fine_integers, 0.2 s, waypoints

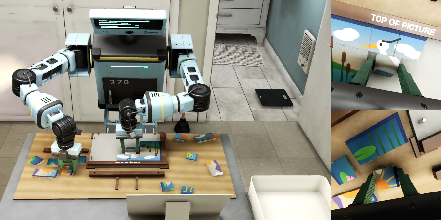R 570 -243 23, 0 0 -100, 23 97 1, 47. L 461 9 37, 1 5 -100, 0 -100 -5, 52. Base. Camera 1920 44 1173, -84 6 -54, 5 100 4
57003,-24266,2316,3595,31180,74,4684,46112,893,3655,-30939,71,-115,5185,0,0,0

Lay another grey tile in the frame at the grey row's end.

56996,-24285,2206,3601,31170,71,4284,46174,1097,4037,-30054,72,-109,5185,1,-6,1
